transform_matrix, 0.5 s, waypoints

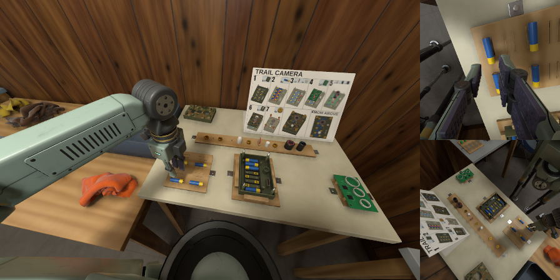R 471 161 95, -3 0 -100, 97 -26 -3, 24. Base. Camera 236 12 489, 69 10 -71, 15 -99 0
matrix: 0.259 0.966 -0.028 0.471 0.966 -0.259 -0.004 0.161 -0.011 -0.026 -1.000 0.095; gripper: 0.024
base: 0.000 0.000 0.000

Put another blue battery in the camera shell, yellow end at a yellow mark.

matrix: 0.023 1.000 0.004 0.471 1.000 -0.023 -0.002 0.170 -0.002 0.004 -1.000 0.044
